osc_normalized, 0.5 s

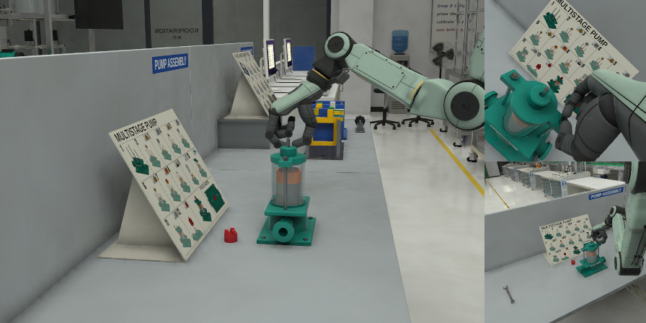R 585 -218 185, 0 0 -100, 98 18 0, 0, tips 21 42 128, 26 68 132, 8 53 85, -13 50 75. Base. Camera 437 1217 448, 18 -96 -20, -98 -18 -1

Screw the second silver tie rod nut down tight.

[0.000, 0.000, 0.000, 0.000, 0.000, 0.000, 0.90, -0.016, -0.058, 0.016, 0.000, 0.061, 0.014, 0.000, 0.000, 0.000, 0.000, 0.000, 0.000, 0.000, 0.000, 0.000]
